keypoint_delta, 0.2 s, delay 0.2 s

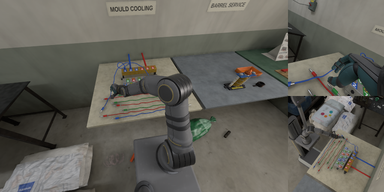R -233 547 470, -46 89 9, -41 -30 86, 21, tips 13 23 104, 20 56 105, 5 56 105. Base. Head -9 52. Camera 674, 0 78 62, 100 0 0

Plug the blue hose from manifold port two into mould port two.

R443516488552514480523519472t501500500i500500500m499500500 B500500500
